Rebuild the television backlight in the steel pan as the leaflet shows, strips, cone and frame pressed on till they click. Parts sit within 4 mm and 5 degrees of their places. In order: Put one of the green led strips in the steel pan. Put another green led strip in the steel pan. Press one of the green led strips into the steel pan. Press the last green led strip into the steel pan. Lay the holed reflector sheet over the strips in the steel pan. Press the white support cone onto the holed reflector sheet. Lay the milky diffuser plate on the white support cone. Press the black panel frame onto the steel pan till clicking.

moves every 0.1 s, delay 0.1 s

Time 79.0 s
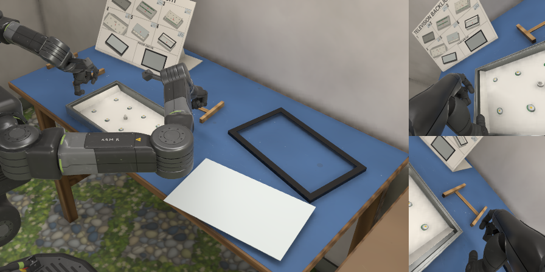C539 R490720551500600500538500592030t516516607i516579607m506544574r490540566l479540559e482672450 L403720586500600500463500407030t516485607i516421608m507457574r490459566l478461560e326672605

R503498498
hold
hold
hold
hold
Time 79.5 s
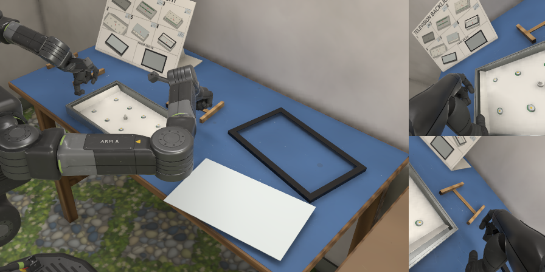C539 R492720551500600500537500593030t516516607i516579607m506544574r490540566l479540559e482672449 L403720586500600500463500407030t516485607i516421608m507457574r490459566l478461560e326672605

hold
R497499500 L498500500
R497499501
hold
L499499500
hold
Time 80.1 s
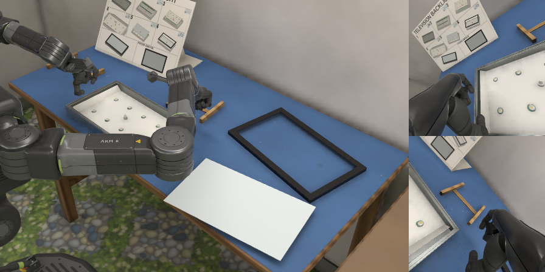C539 R492720551500600500537500593030t516516607i516579607m506544574r490540566l479540559e482672449 L402720587500600500463500407030t516485607i516421608m507457574r490459566l478461560e326672606

R499499499
B500498499
B500491497
B499482494
B499472491
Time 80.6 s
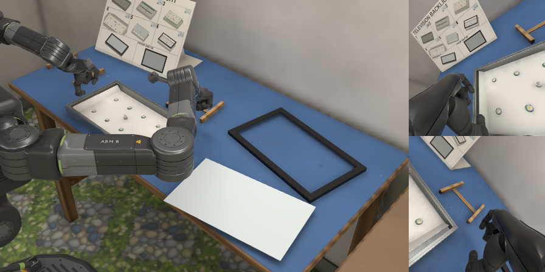C539 R493720549500600500538500593030t516516607i516579607m506544574r490540566l479540559e483672448 L404720585500600500462500407030t516485607i516421608m507457574r490459566l478461560e328672605

B498464489
B498455486
B497449484
B497443482
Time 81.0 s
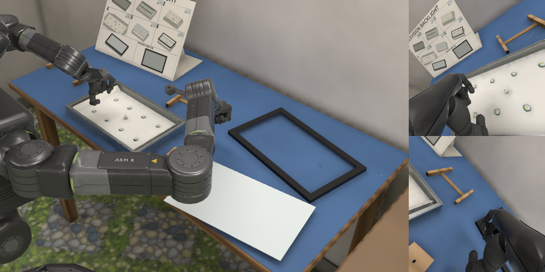C539 R511720528500600500542500591030t516516607i516579607m506544574r490540566l479540559e496672426 L423720568500600500458500409030t516485607i516421608m507457574r490459566l478461560e348672590

B497440481
B497437480
L500499499 B496436479
B496435479
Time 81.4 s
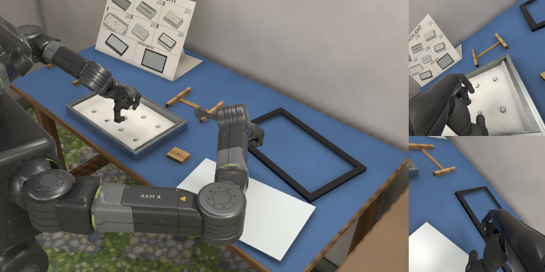C539 R529720502500600500547500588030t516516607i516579607m506544574r490540566l479540559e508672405 L444720546500600500453500412030t516485607i516421608m507457574r490459566l478461560e367672576

B497438480
B497440481
B497445482
B497450484
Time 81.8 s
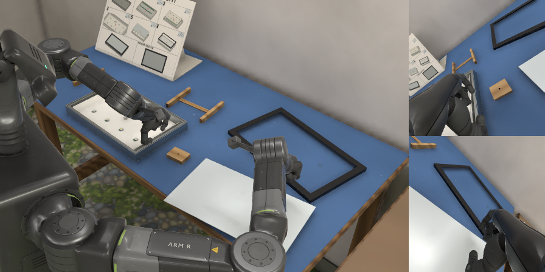C539 R552720467500600500553500585030t516516607i516579607m506544574r490540566l479540559e525672369 L470720517500600501447500415030t516485607i516421608m507457574r490459566l478461560e398672549

B498458487
B498466489
B499475492
B499484495
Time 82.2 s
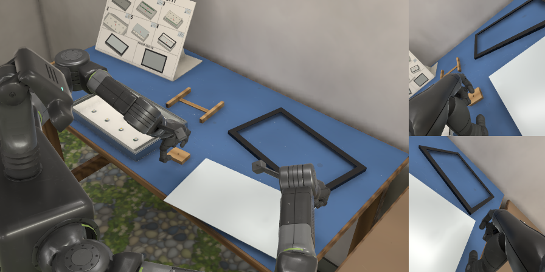C539 R561720450500600500555500583030t516516607i516579607m506544574r490540566l479540559e531672354 L481720503500600501445500417030t516485607i516421608m507457574r490459566l478461560e408672539

hold
hold
hold
hold
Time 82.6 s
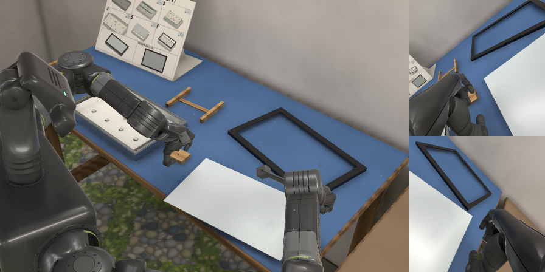C539 R562720448500600500556500583030t516516607i516579607m506544574r490540566l479540559e533672350 L483720501500600500444500417030t516485607i516421608m507457574r490459566l478461560e412672535

hold
hold
hold
hold
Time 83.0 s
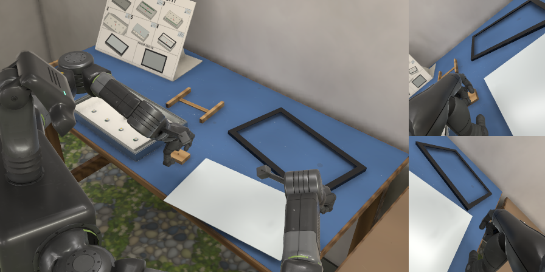C539 R563720447500600500556500583030t516516607i516579607m506544574r490540566l479540559e533672350 L483720500500600500444500417030t516485607i516421608m507457574r490459566l478461560e412672535

R499504500 L499504500
R500511499 L500511499
R502521498 L501521498
R503527498 L502528498
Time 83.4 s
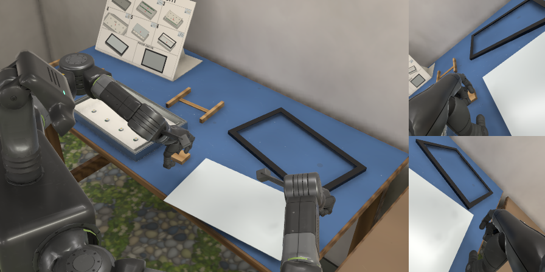C539 R563725447500600500556500583030t516516607i516579607m506544574r490540566l479540559e532674349 L483725500500600500444500417030t516485607i516421608m507457574r490459566l478461560e413675535

R501529498 L501529498
R500526499 L500525499
R500520500 L499520499e501508499
R499516500 L499517499
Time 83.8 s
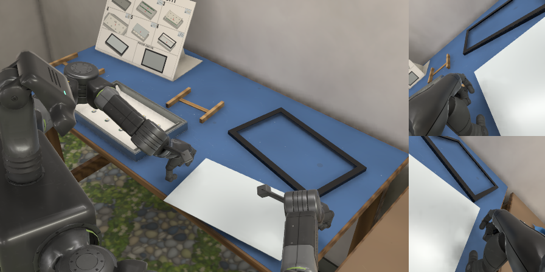C539 R564736446500600500556500583030t516516607i516579607m506544574r490540566l479540559e532679350 L484736500500600500444500417030t516485607i516421608m507457574r490459566l478461560e413680534

R498513500 L499514500
R499510500 L500511500
R497506501 L501506499
R495502502 L503502497
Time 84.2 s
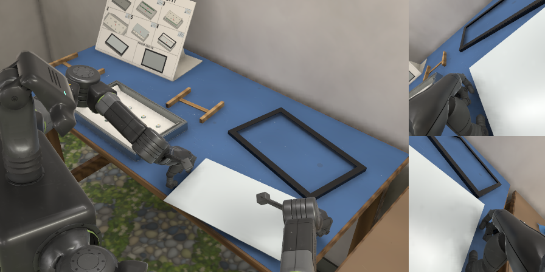C539 R564741447500600500556500583030t516516607i516579607m506544574r490540566l479540559e532681350 L484741500500600500444500417030t516485607i516421608m507457574r490459566l478461560e414683533

R495499503 L503499496
R495498503 L503498497
R495498502 L503499498
R496498502 L502499498
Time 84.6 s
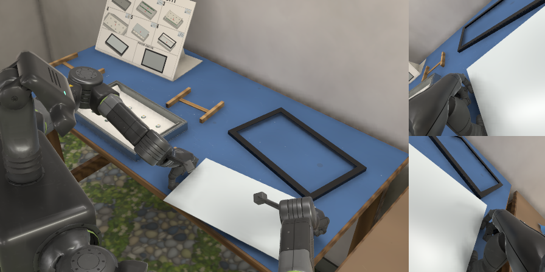C539 R562741448500600500556500583030t515516607i516579608m506544574r490540566l479540559e532681351 L486741499500600501444500417030t515484607i516421608m507457574r490459566l478461560e416683533

R496499502
R496499502500499500500 L501498498
Rt502499500i500499500 Lt502500500i500501500
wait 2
R497491502t501501500i500498500 L501492498i500501500
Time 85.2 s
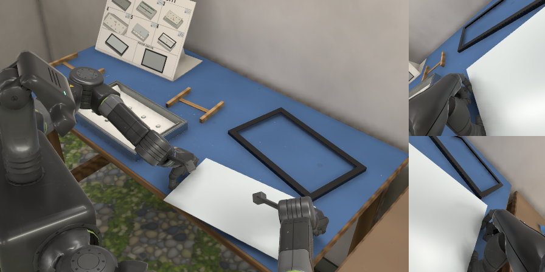C539 R562741448500600500556500583031t515515607i516579608m506544574r490540566l479540559e532681351 L486741498500600501445500417030t515484607i516421608m507457574r490459566l478461560e416683533

R496483502t501502500m500500498r500500498l500500499 L501483499t501499500i500502500m500500498r500500499l501500498
R494471503500502500500m500500497l500500498 L502471506500503500500r500500498
R489465505500504500500r500500497 L503465514500506500500m500500497l501500497e487478507
R481471510500509500500m500500498 L505471530500510500500r500500498e475478510
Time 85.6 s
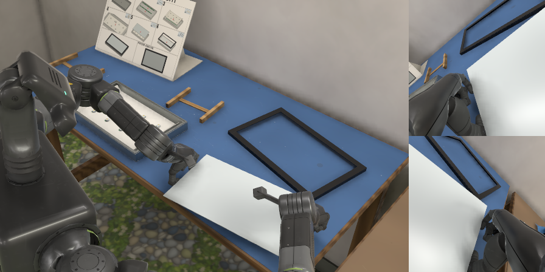C539 R561734448500600500558500581029t514516607i516578608m506544572r490540564l479540558e533677351 L486734500499600501443500418029t514484607i516422608m507457573r490460564l479461558e413678534

R474483513500513500500t502502499i501497499l500500499 L508482544500515499500
R469493517500516500500 L510492552500518499500
R468495519500517500500 L512496552500519500500
R465497520500517500500 L513497552500519500500
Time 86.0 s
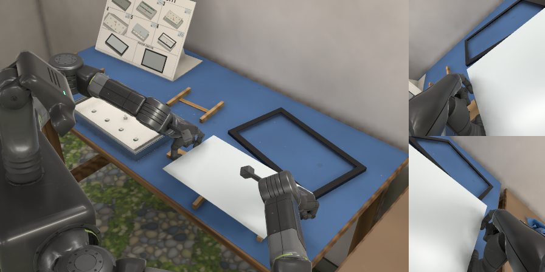C539 R554728452500600500571500570028t515518607i516577607m506544571r490540563l479540557e533676355 L489728516500600500430500429029t514484607i516422608m507457571r491460563l479461557e402674537

R464498520500517499500 L515497550500519499500
R465498521500517499500i500498500 L515497546500518499500
R467498521500516500500 L515497541500517499500e500497500
R474498517500511500500 L512497529500513499500e504497500
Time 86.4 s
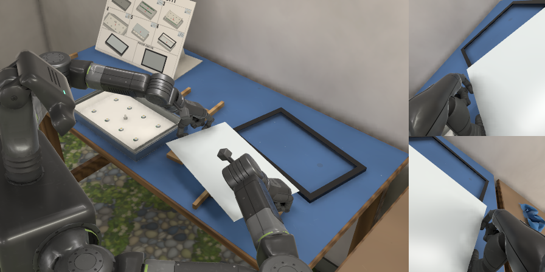C539 R539728460500600500588500547027t515518606i516577608m506544571r490540563l479540557e534677372 L495728540499600500413499451029t514484607i516422608m507457571r491460563l479461557e395674538

R482498511500507500500l500500501e498497524 L509496517501509498500e505499499
R490498506m500500501r500500501 L505497506501505499500
hold
R498498500500500500500
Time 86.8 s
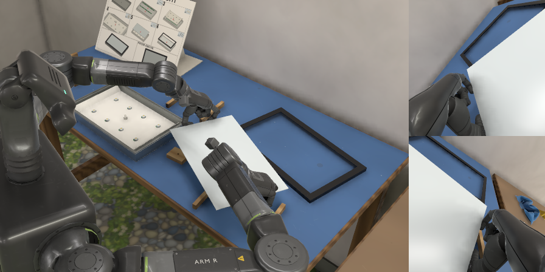C539 R533728464500600500592500539027t515518606i516577608m506544571r490540563l479540557e533677377 L497728548500600500408500460029t514484607i516422608m507457571r491460563l479461557e396673538

Ri500499500m500500501
Rt501500500
B500503504
B500511515
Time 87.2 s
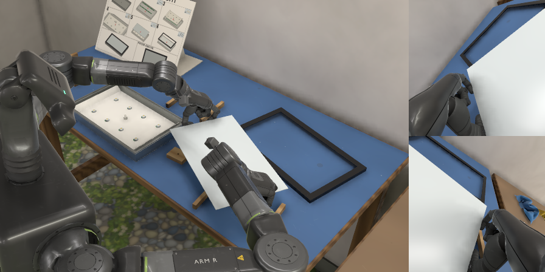C539 R533728464500600500592500538027t515518606i516577608m506544572r490540564l478540558e533677379 L497728548500600500408500460029t514484607i516422608m507457571r491460563l479461557e395673538

Rr500500501l500500501 B501523531
B501534545
B500544557
B499549564
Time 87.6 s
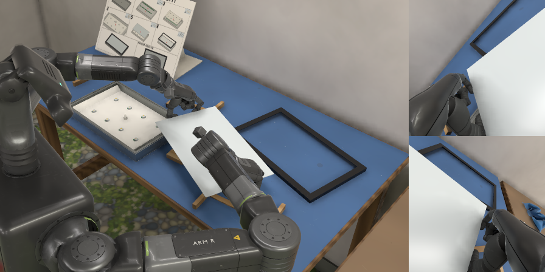C539 R523728481500600500589500546027t514518607i516577608m506544572r490540565l478540558e530677396 L480728562499600501412500453029t514484607i516422608m507457571r491460563l479461557e379673544

B499551568
B500549567
B500546562
B500540553
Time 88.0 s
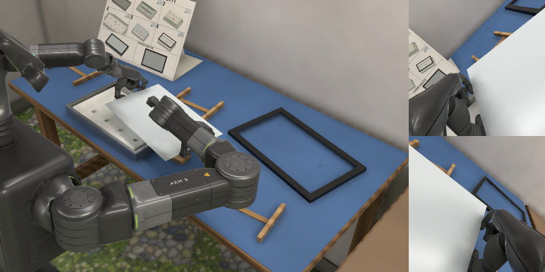C539 R491728520500600500578500563027t514518607i516577608m506544572r490540565l478540558e516676437 L432728591500600500423500436029t514484607i516422608m507457571r491460563l479461557e338673552

B500531541
B500519525
B500507510
R502499498
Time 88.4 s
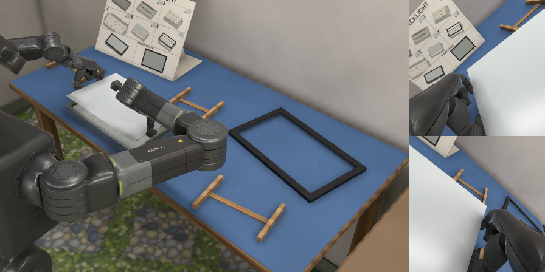C539 R466728541501600500569500573027t515518607i516577608m506544572r490540565l478540558e502677462 L399728603500600500432500426029t514484607i516422608m507457571r491460563l479461557e311673553

hold
hold
hold
hold
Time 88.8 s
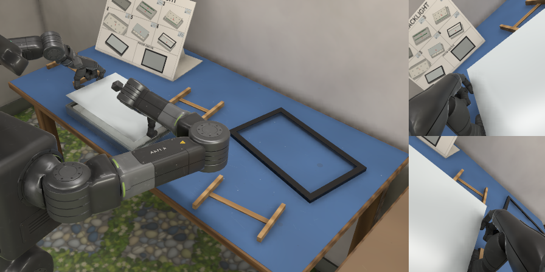C539 R467728540500600500569500573027t515518607i516577608m506544572r490540565l478540558e502677462 L400728603499600500432500426029t514484607i516422608m507457571r491460563l479461557e312673552

hold
hold
Lm500500499
R500501500m500500501 L504501496501501499500
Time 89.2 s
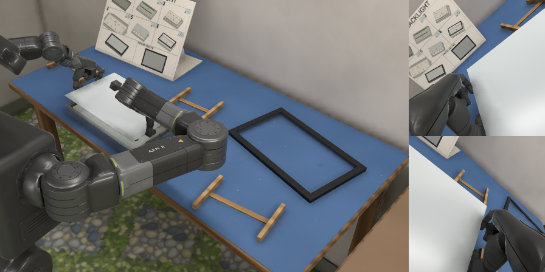C539 R467728541500600500569500573027t515518607i516577608m506544572r490540565l478540558e502677462 L400728603500600500432500426029t514484607i516422608m507457571r491460563l479461557e312673553

R500505500501499499500t501499500i500500499r500500501 L505505496t502500500i500500499m500500501r500500501l500500501
R501508499t501498501i500501500m500500502l501499501 L505507496501501499500t501501500m500500503r500500502l500500502
R501507499501499499500 L505506496m500500504
Rt502498501i500501500 Lr499500502l500500502
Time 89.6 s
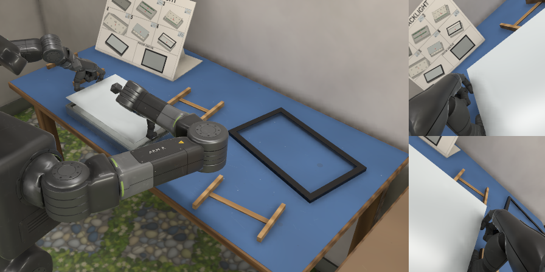C539 R468731540501600501569499573029t514517607i516578608m506544574r490540566l479539559e502678461 L401731603501600501432501427029t514484607i516422607m507457572r491460564l479461558e312675553

R499500500t502498500 L503500496t502501499
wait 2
Lt503501500i500500501
hold
R497499500t502499499i500501499 L502500497
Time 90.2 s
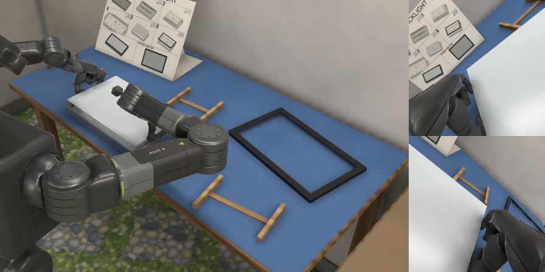C539 R468732540502600501568498573030t515515607i516578608m506544574r490540566l479539559e502678461 L401732603501600501432501427030t515485607i516422608m507457574r490460566l479461560e312675553

R497500500 L502502497
R497502501t503499499 L502503497
R498503501t503499500 L503502497i500500499
R498502500 L503501497
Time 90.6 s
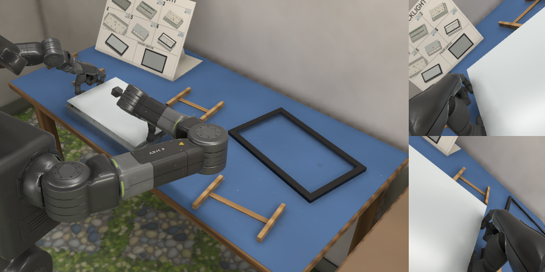C539 R468733541502600501568498573030t515516607i516579607m506544574r490540566l479539559e502679461 L401733603501600501432501427030t515485607i516422608m507457574r490460566l479461560e312676552

Lt503500499
L503499496
R499498500i500499500
R500498499 L502498497t504501500
R500498499 L501498498
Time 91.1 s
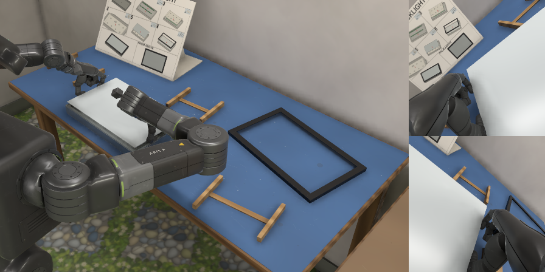C539 R468733540501600501568498573030t516515607i516578607m506544574r490540566l479539559e502679461 L401734603501600501432501427030t515484607i516421607m507457574r490460566l479461560e312676552

R500498498 L500498499500500500500
R501498498i500501501 L500498500
R501498498 L500497500
R502497497 L499496500
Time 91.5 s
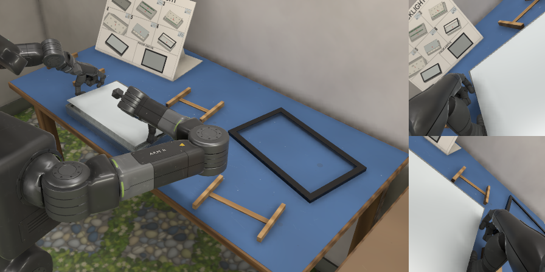C539 R468733540501600501568498573031t517515607i516578608m506544574r490540566l479539559e503679460 L400734603501600501432501427030t518485607i516422607m507457574r490460566l479461560e312676552

R502496497 L498495500t500500499
R502495497 L498495500
Rt499500500 Lt498500500
Rt498501500 Lt498500500
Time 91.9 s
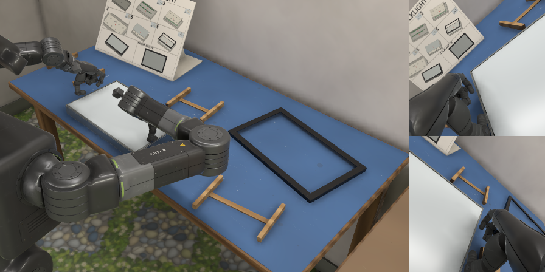C539 R469732539502600501568498573031t518515607i516579608m506544574r490540566l479539559e503679460 L400733604501600501432501427030t518484607i516422607m507457574r490460566l479461560e311676552

R501500499
Lt499500500
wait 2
R501499498
L501498498
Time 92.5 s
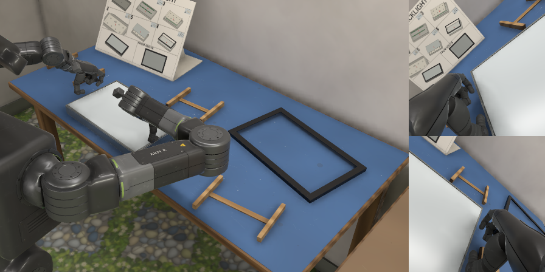C539 R469732539502600501568498573030t516516607i516579608m506544574r490540566l479539559e503679460 L400733604501600501432501427030t516484607i516422607m507457574r490460566l479461560e311676552

R501499498
hold
hold
hold
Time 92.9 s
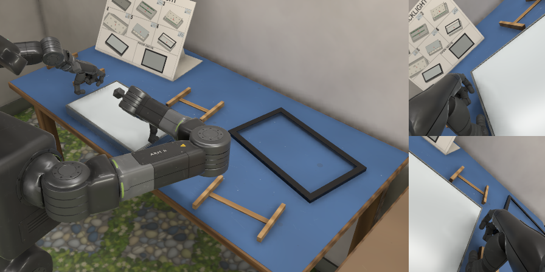C539 R469732539502600501568498573030t516516607i516579608m506544574r490540566l479539559e503679459 L400732604501600501432501427030t516484607i516422607m507457574r490460566l479461560e311676552

R500491499t499498502i499502502 L500492499t499502502i499498503
R499484500t499497504i499503504 L501485498t499503503i499498504
R493484503t499492510i499508512 L503483494t499507510i499492512
R487489506500500501500t500490514i500509515 L506487489t500510514i500488515
